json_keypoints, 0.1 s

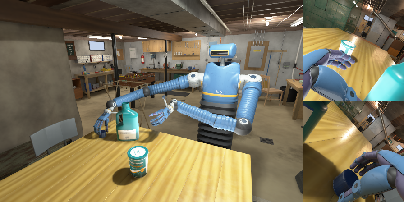R 810 -730 1001, 31 5 -95, 94 15 31, 90, tips 15 -13 140, 23 91 142, 6 93 142, -11 92 138. L 662 -378 1128, 57 -73 -37, -80 -60 -5, 116, tips 15 27 139, 23 -111 142, 6 -111 142, -10 -111 138. Camera 1552 155 1589, -82 -48 -30, -50 87 -3
{"right": {"points": [773.2, -736.5, 1114.7, 758.5, -738.9, 983.5, 861.8, -721.8, 1017.9], "thumb": [15.0, -13.2, 140.1], "index": [23.2, 91.4, 141.9], "middle": [6.0, 92.5, 142.0], "ring": [-10.5, 92.0, 137.7]}, "left": {"points": [593.9, -290.1, 1172.2, 607.7, -418.7, 1124.2, 716.9, -337.6, 1131.6], "thumb": [15.1, 26.7, 138.8], "index": [23.4, -110.5, 141.9], "middle": [5.8, -110.9, 142.3], "ring": [-10.2, -111.1, 137.7]}}

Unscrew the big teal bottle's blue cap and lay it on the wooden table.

{"right": {"points": [773.2, -737.3, 1135.7, 755.8, -740.1, 1003.6, 864.7, -722.1, 1040.0], "thumb": [15.0, -15.2, 143.1], "index": [22.6, 94.1, 141.8], "middle": [6.0, 93.8, 141.9], "ring": [-10.5, 94.7, 137.6]}, "left": {"points": [593.8, -290.0, 1172.4, 607.6, -418.6, 1124.4, 716.8, -337.6, 1131.8], "thumb": [15.4, 25.7, 139.4], "middle": [5.8, -110.3, 142.4], "ring": [-10.1, -110.8, 137.6]}}
